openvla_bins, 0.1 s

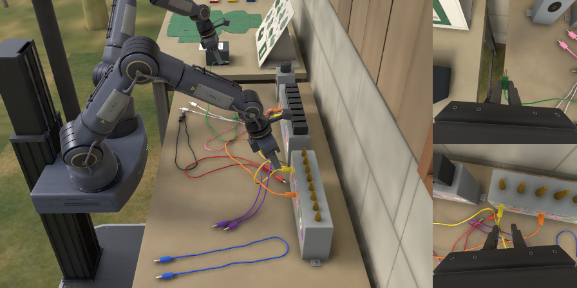R 174 52 1309, 39 69 61, 24 56 -79, 27. L 17 -363 1892, 38 75 53, -3 59 -81, 12. Base. Camera 1741, -4 -81 -59

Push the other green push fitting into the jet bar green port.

124 119 142 128 116 120 62 128 128 128 128 128 128 0 128 128 128
